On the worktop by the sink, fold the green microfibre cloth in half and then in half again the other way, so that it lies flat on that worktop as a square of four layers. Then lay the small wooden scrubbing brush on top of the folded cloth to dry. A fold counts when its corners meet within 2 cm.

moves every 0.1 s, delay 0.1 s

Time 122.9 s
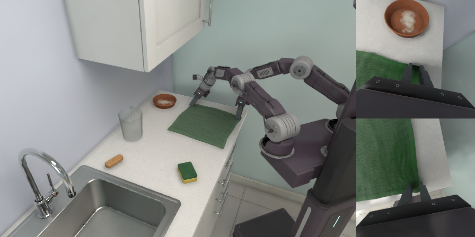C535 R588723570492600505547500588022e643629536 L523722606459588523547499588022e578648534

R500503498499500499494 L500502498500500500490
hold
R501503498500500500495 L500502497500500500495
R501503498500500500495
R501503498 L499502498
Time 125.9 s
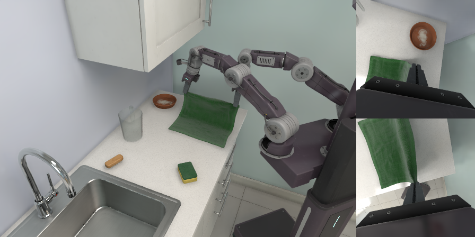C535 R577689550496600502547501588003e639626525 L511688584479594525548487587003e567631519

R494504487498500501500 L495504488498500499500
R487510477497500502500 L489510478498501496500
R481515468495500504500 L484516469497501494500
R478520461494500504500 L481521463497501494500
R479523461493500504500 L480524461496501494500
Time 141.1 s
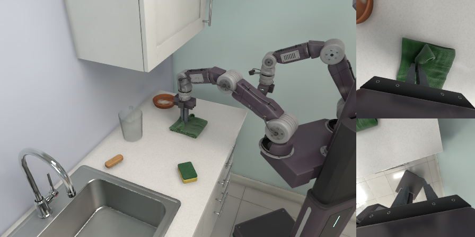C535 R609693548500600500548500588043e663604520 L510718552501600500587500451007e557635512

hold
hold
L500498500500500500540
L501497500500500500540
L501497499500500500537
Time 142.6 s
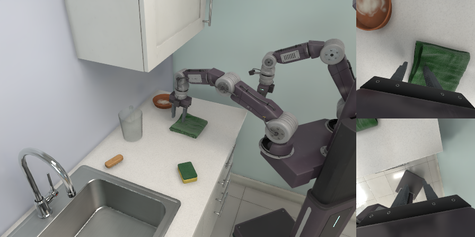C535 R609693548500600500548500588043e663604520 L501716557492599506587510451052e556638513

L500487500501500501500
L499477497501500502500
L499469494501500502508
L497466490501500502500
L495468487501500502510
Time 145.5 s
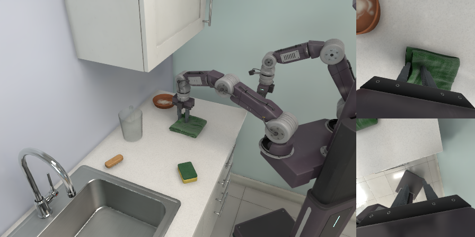C535 R609693548500600500548500588043e663604520 L509720559501600507587503452026e556640514

L506500496500500500492
L505500497500500500490
L505500497500500500491
L505500497500500500493
L505500498500500500495
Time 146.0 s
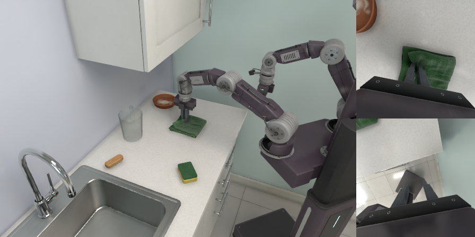C535 R609693548500600500548500588043e663604520 L511720558501600507588503452008e557636513

L504500498
hold
hold
hold
L501494499
L501488500
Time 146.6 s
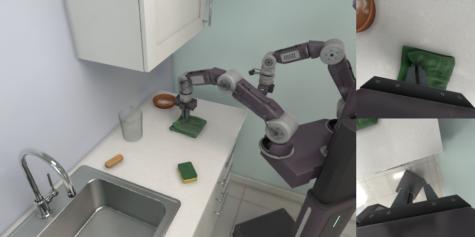C535 R609693548500600500548500588043e663604520 L512720558501600507588503452007e558635513

L498487501
L496490503
L497499502
L500507500
L501506499
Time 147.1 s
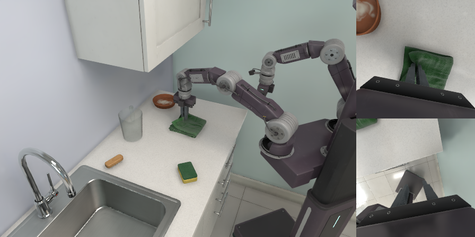C535 R609693548500600500548500588043e663604520 L510717559501600507588502452007e557636513

hold
hold
L500497500500500500533
L498496502
L496496502
L496496502500500501530
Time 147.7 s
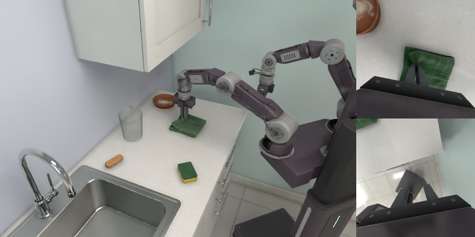C535 R609693548500600500548500588043e663604520 L509718559501600507588502452012e557638514

L493494504501500505500
L490491506501500508509
L487479506503500510500
L486467503504500509508
L487462489502500506500
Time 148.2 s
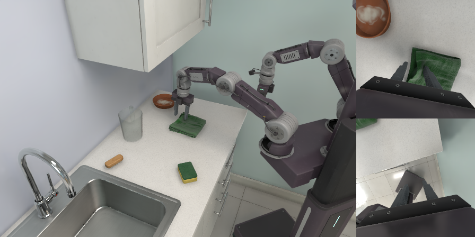C535 R609693548500600500548500588043e663604520 L504713562492599509587512452051e558636514

L489463476
L492472476499500500500
L495483483
L499492492
L501497497499500500503
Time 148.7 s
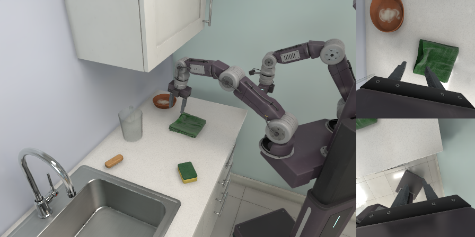C535 R609693548500600500548500588043e663604520 L498698553487599511586516452059e558629508

hold
hold
hold
hold
hold
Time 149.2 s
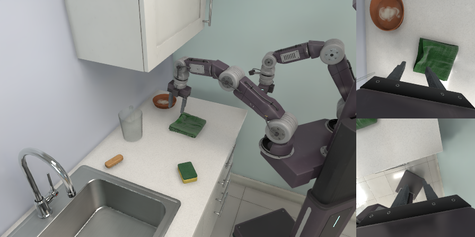C535 R609693548500600500548500588043e663604520 L498697553487599510586516452062e558629508

L499498496501496501500
L496499492502491502500
L491499485503484504500
L487499479504479505500
L486499476504477506500
L486500476505476506500
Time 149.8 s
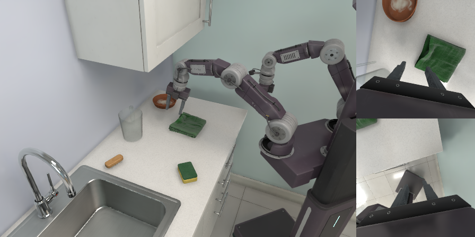C535 R609693548500600500548500588043e663604520 L494697547480597510593522472062e560623504

L485500476505475506500
L485500477504475505500
L485500477504475505500
L485500476504475506500
L485499476504476506500
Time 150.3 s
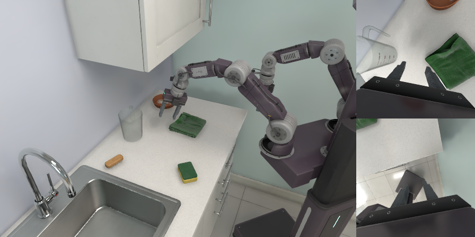C535 R609693548500600500548500588043e663604520 L485698535467594506593532518062e561618499

L485499476504476506500
L485500476505475506500
L485500477505475506500
L484500475506476506500
L483499474508477507503
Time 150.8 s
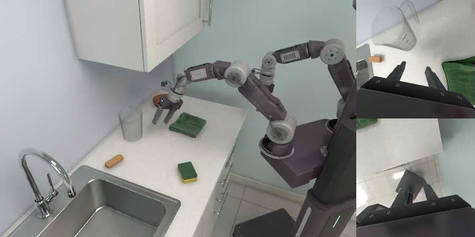C535 R609693548500600500548500588043e663604520 L477698522456590497571537559062e560617496

L482499472510478508500
L481499471511479510500
L481500470512480510500
L481500471512480510500
L481500471512480510500
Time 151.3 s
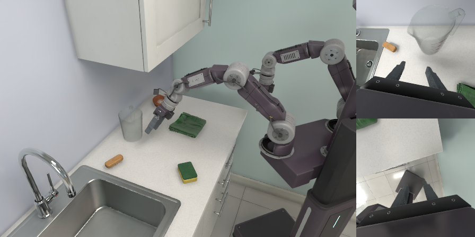C535 R609693548500600500548500588043e663604520 L466699508445584493536531588065e558617490

L481500471512479510500
L481500470512479510500
L481500471512480511500
L480503474512480511500
L479506477512479510500
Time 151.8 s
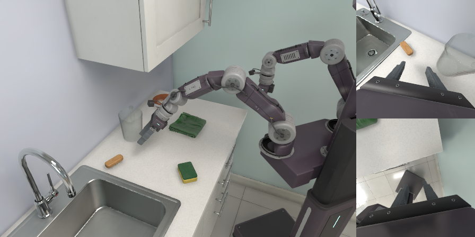C535 R609693548500600500548500588043e663604520 L455700492434575488496512599065e555619485

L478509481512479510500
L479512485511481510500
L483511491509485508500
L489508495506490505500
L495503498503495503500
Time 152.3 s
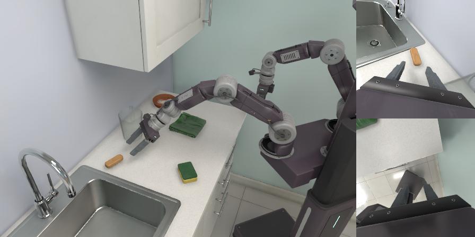C535 R609693548500600500548500588043e663604520 L444706483429567479463489592065e547628485

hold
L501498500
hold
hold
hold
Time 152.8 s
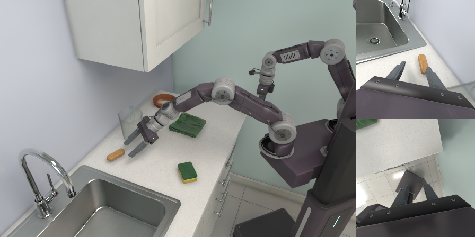C535 R609693548500600500548500588043e663604520 L443707483428566478459485590065e546631485

hold
L500499504499503500503
L498500509499506500508
L496501516498509500500
L495502521498512500504
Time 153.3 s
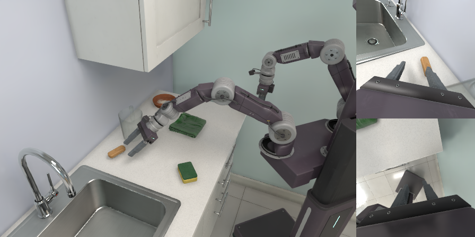C535 R609693548500600500548500588043e663604520 L442707484427566480463486592072e546631485

L496501519498511500500
L497500513499508500500
L499499506
hold
hold
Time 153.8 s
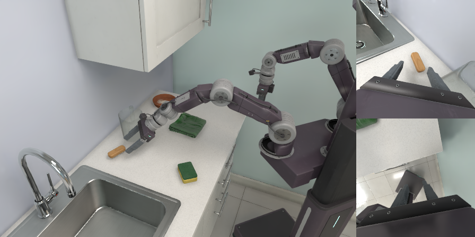C535 R609693548500600500548500588043e663604520 L439708493425565490477489597076e545633486

L497502501501502501500
L491505502502503502504
L486509502503504503500
L483510503503504504500
L483511501502503503500
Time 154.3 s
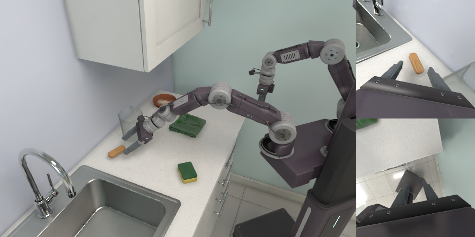C535 R609693548500600500548500588043e663604520 L435711493423564494481486597080e543637485

L484510500
L487508500
L490507500500500500492
L495504499
L499501499500500500484
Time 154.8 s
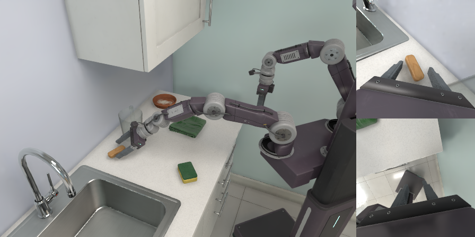C535 R609693548500600500548500588043e663604520 L427717494422562497484484597080e539649484

hold
L501499500500500501493
hold
L500500500500500500492
hold
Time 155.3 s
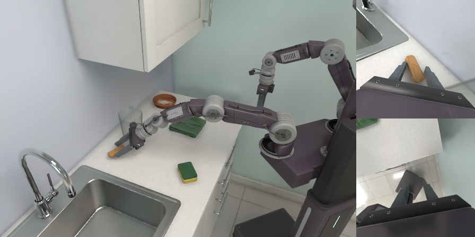C535 R609693548500600500548500588043e663604520 L426717494422562497484485597057e538651484

L501500499500500500492
L501499499
L501500499500500500492
hold
L501501500500500500491
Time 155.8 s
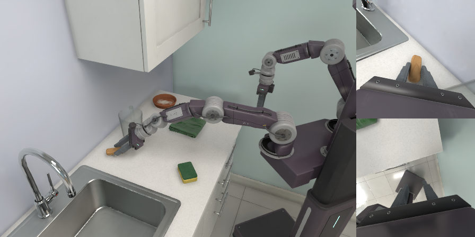C535 R609693548500600500548500588043e663604520 L426718494422562497484485597035e538653484

hold
L500501500
hold
hold
L501501499
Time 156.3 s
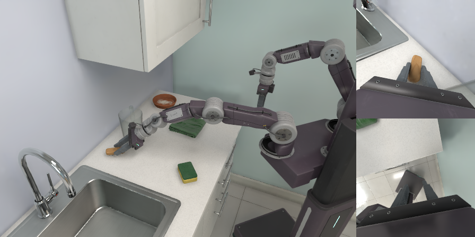C535 R609693548499600500548500588043e663604520 L425718494422562497484485597034e538654484

L501501499501500500490
hold
hold
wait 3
L506496498500500499500
L512489496500501498500
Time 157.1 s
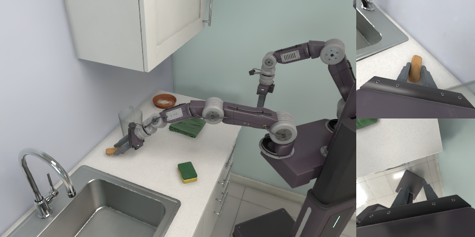C535 R609693548500600500548500588043e663604520 L425718494422562497484484597034e538654484

L522478495500502496500
L533472496500503492500
L544472500499507487500
L550476506499511484500
L550481513499515486500
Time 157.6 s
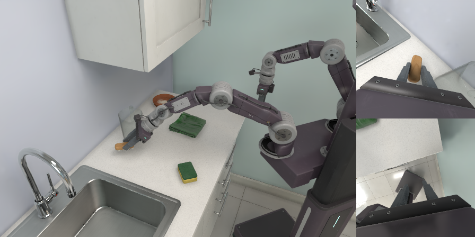C535 R609693548500600500548500588043e663604520 L440707492431573502489487599034e544634482

L546485517499519489500
L543489520499522493500
L542491522499524495500
L541493523499525496500
L540493525499525496500
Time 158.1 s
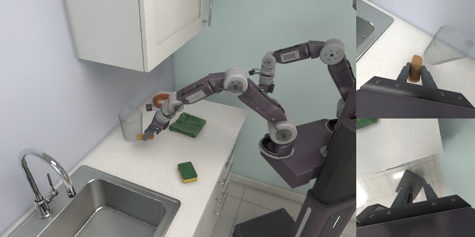C535 R609693548500600500548500588043e663604520 L463701502447582522524490597034e555617479

L538494527499525497500
L537495529500525497500
L536496533503525499500
L536497536506524502500
L535498540508523504500
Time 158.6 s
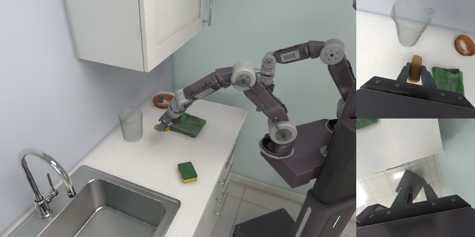C535 R609693548500600500548500588043e663604520 L482699517464583542563488577034e561611479

L533498542509523504500
L531498543509524503500
L530499544509524503500
L530499545509524504500
L531500544509523504500
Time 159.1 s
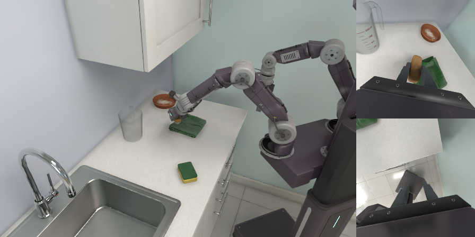C535 R609693548500600500548500588043e663604520 L499699539482574565589484543034e562611482

L528507540509523503500
L525516534509522502500
L518522523508517501500
L511523513505510501500
L506520506503505500500
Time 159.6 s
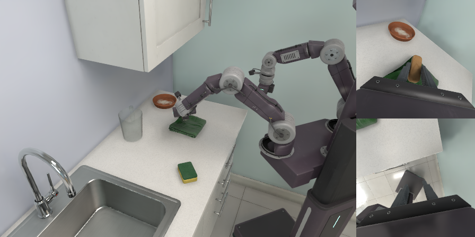C535 R609693548500600500548500588043e663604520 L510707556505563577599484507034e554621488

L503516502
L502509500
hold
hold
hold
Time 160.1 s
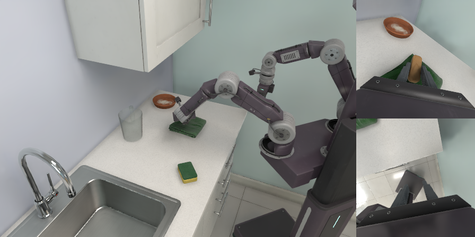C535 R609693548500600500548500588043e663604520 L511713557507562578599484504034e550626490

L501499499500500501526
L501498498500500501528
hold
L501497497500500500509
L500493493
L500488487
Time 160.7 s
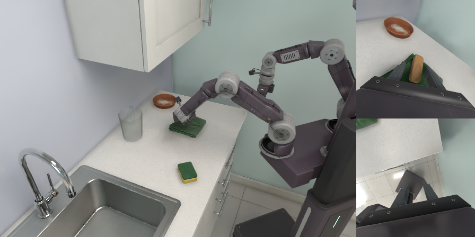C535 R609693548500600500548500588043e663604520 L511712557507562578599485504062e550626489

L501481479499500500500
L503475473497499500510
L505472474490498500500
L508473478483496500508
L510473482479495501500
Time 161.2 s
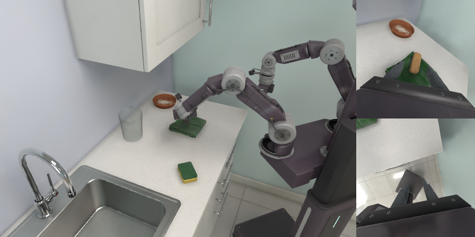C535 R609693548500600500548500588043e663604520 L511703546505567574599485507072e556617484

L511474484479495501504
L509478486483496501500
L506484489487497500500
L503491494493499500500
hold
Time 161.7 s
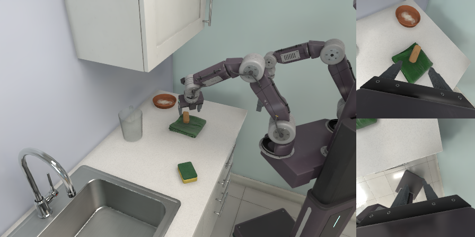C535 R609693548500600500548500588043e663604520 L516691538499587550598490519084e571605484

hold
hold
hold
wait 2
L501498501
hold
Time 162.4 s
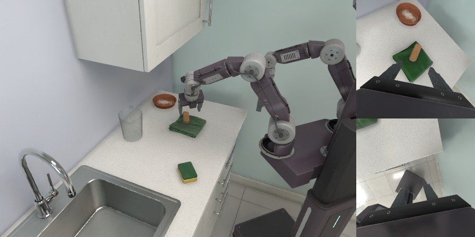C535 R609693548500600500548500588043e663604520 L516690538499588548598491519084e571605484

L501499500
hold
hold
hold
hold
